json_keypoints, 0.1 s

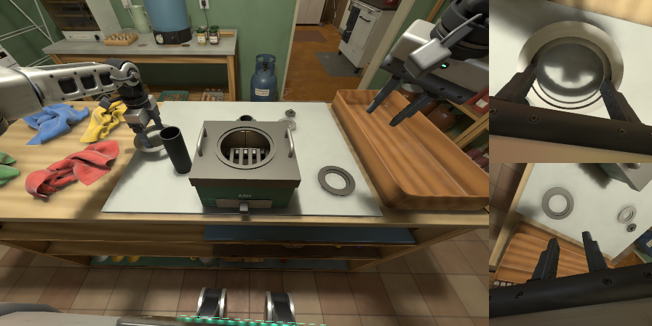R 406 -238 287, 26 0 -97, 62 77 17, 34. L 566 339 68, 0 0 -100, 100 1 0, 91. Base. Head 3 50. Camera 117 4 472, 64 3 -77, 5 -100 0
{"right": {"points": [375.2, -238.1, 403.4, 389.4, -258.7, 283.0, 422.8, -217.4, 291.9]}, "left": {"points": [566.3, 338.6, 187.8, 621.9, 339.4, 67.8, 510.8, 338.4, 67.8]}, "base": [0.0, 0.0, 0.000], "head": [0.051, 0.871]}

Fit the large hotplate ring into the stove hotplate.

{"right": {"points": [374.8, -238.3, 403.4, 389.0, -258.9, 283.0, 422.5, -217.6, 291.9]}, "left": {"points": [563.3, 333.0, 237.5, 621.6, 332.4, 117.6, 505.5, 334.1, 117.4]}, "head": [0.049, 0.871]}
